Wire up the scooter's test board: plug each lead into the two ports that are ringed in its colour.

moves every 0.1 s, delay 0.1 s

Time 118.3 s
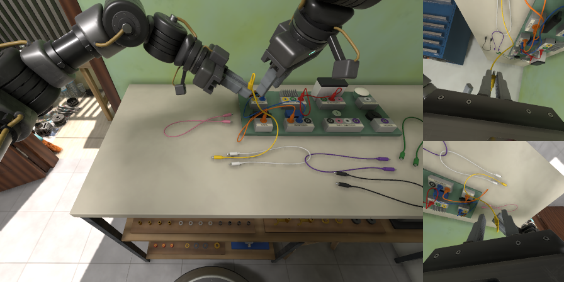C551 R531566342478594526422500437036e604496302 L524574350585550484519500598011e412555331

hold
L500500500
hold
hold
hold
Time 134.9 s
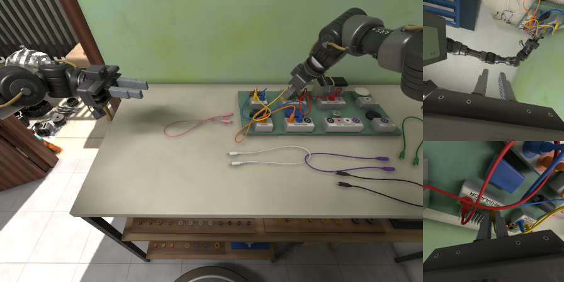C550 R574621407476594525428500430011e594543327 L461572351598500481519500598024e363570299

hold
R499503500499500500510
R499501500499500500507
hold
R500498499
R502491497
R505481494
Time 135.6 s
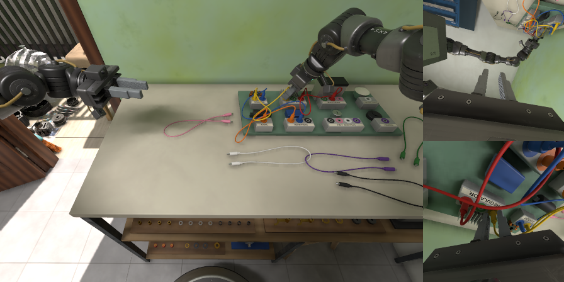C551 R573621406476594524428500430018e594543326 L461573351598500481519500598024e363570298

R509464490e517470489
R512449482500500500507
R510441469500499500500
R506441456500498500500
R502445448500497500500
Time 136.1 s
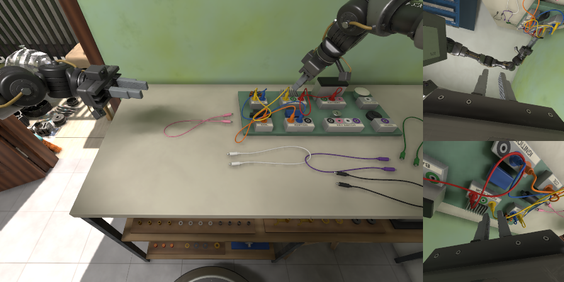C551 R577604400476594525428500430018e603529320 L461573351598500481519500598024e363570298

R501447444500497500500
R499449443499497500500e534467460
R499450442499497500500e529469460
R498451441499497500500
R498452441499497500500
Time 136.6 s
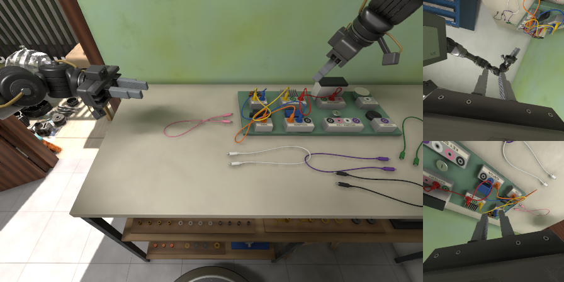C551 R577580375475594524431501427025e621513302 L461573351598500481519500598024e363570298

R498456446499497500500e517475462
R498461452e512474464
R498472464499498500500e507480473
R498482476
R499492489
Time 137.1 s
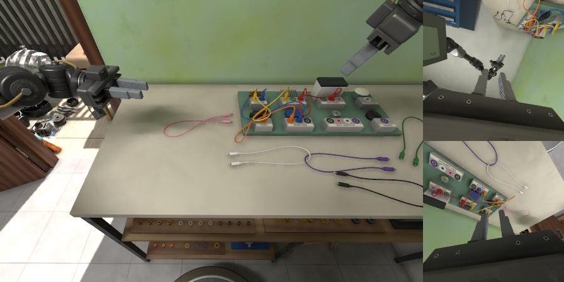C551 R576562353475594524434501425025e629503285 L461573351598500481519500598024e363570298

hold
hold
hold
hold
hold
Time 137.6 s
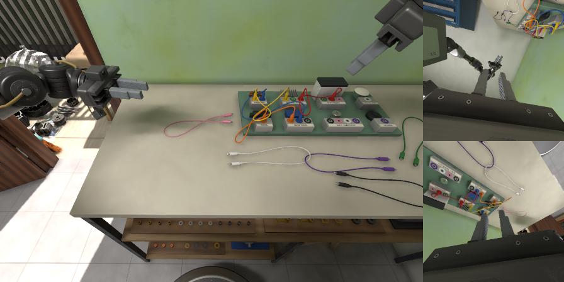C551 R576558349474594523435500424025e630502283 L461573351598500481519500598024e363570298

B500500497
B500500491
B500500482
B500500475
R502500499 L502500500 B500500468
B500500462
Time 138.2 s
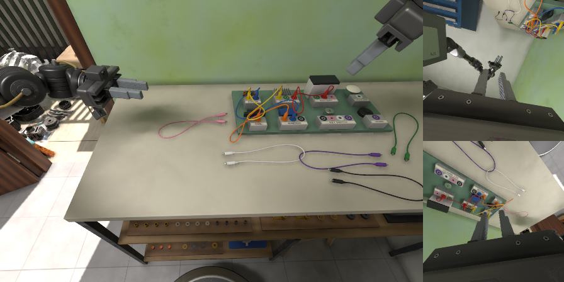C551 R576558349474594522435500424025e630502283 L461573351598500482518500598024e363570298

B500500455
B500500449
R501500499 B500500443
L501499500 B499500437
B499500433
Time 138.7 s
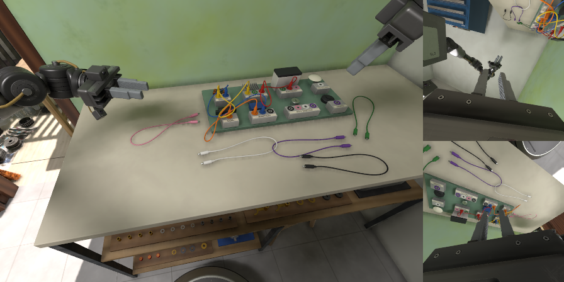C551 R576558349474594522435500424025e630502282 L461573351598500481519500598024e363570298

B499500428
L501500499 B500500423
B499500420
L501500500 B499500417
R501500499 B499500414
